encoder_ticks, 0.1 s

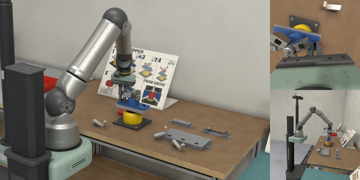R joints 21 36 38 103 -27 51 10, 548 63 964, -1 1 -100, -33 95 1, 9. Torso joints 552. Base. Camera -1107 -1050 1691, 80 50 -32, 55 -84 4
2290,2463,2477,3218,1737,2624,2160,9,552,0,0,2048

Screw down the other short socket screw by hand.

2262,2452,2438,3217,1760,2614,2276,0,552,0,0,2048
